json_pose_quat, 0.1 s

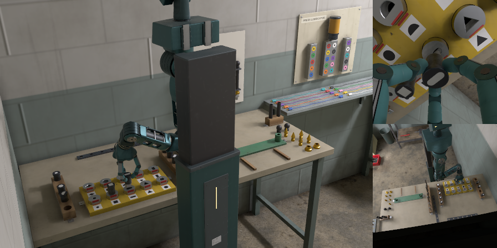R 153 225 98, -1 0 -100, -99 -15 1, 23, tips 0 -19 151, 17 10 152, -18 10 152. Base. Camera -1204 762 990, 77 -48 -42, -54 -84 -3
{"arm": {"position": [0.153, 0.225, 0.098], "rotation": [0.005, 0.760, -0.650, -0.005], "gripper": 0.023, "thumb": [0.000, -0.019, 0.151], "index": [0.017, 0.010, 0.152], "middle": [-0.018, 0.010, 0.152]}, "base": [0.000, 0.000, 0.000]}

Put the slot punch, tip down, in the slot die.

{"arm": {"position": [0.153, 0.225, 0.095], "rotation": [0.013, 0.760, -0.649, -0.013], "gripper": 0.008, "thumb": [0.000, 0.002, 0.139], "index": [-0.014, -0.004, 0.131], "middle": [0.013, -0.008, 0.130]}}
